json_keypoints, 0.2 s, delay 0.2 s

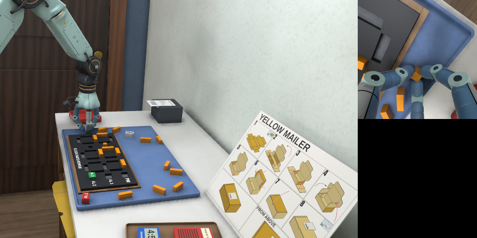R 328 257 883, 0 1 -100, -20 98 1, 12, tips 0 -14 147, 12 7 146, -13 7 146. Base. Camera 417 -1121 1463, 18 92 -35, 98 -15 10
{"arm": {"points": [328.3, 256.4, 1002.7, 331.5, 241.4, 882.6, 325.2, 272.8, 882.7], "thumb": [0.0, -14.1, 146.5], "index": [11.8, 6.9, 146.2], "middle": [-12.6, 6.9, 146.4]}, "base": [0.0, 0.0, 0.000]}

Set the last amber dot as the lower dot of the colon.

{"arm": {"points": [328.7, 252.7, 1022.3, 330.7, 243.6, 902.2, 326.7, 263.2, 902.4], "thumb": [0.0, -10.4, 145.1], "index": [6.3, 3.9, 143.2], "middle": [-7.3, 4.4, 143.9]}, "base": [0.0, -0.1, 0.000]}
